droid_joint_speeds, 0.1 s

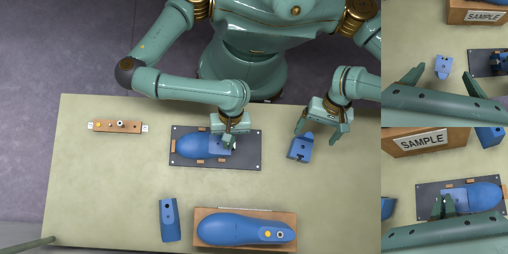R joints 120 34 -80 118 -142 112 38, 573 -93 93, 48 8 -87, 16 -99 0, 7. L joints 119 44 -66 128 -141 126 26, 527 150 143, 49 -9 -87, -20 -98 -1, 92. Torso joints 107. Base. Camera 747 -176 1114, -20 -3 -98, -12 99 -1

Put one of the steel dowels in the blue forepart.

[0.03, -0.02, 0.02, -0.08, 0.10, 0.04, -0.08, 1.00, 0.00, 0.00, 0.00, 0.00, 0.00, 0.00, 0.00, 0.16, 0.000, 0.000, 0.000, 0.00]
